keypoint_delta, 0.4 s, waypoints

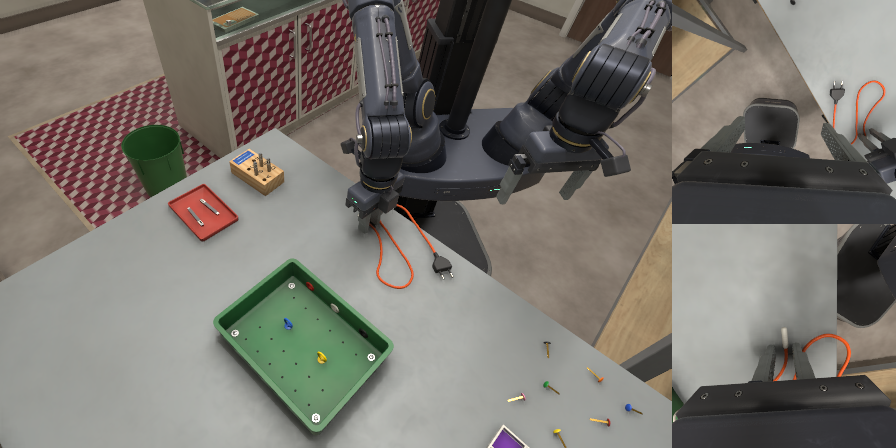R 109 649 539, 0 100 0, 74 -1 68, 24. L 378 494 490, 0 100 0, -99 0 -14, 110. Camera 1462, 5 77 63, 100 -6 0

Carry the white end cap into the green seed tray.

R500501503512500510490500489 L500500500500500500500500500
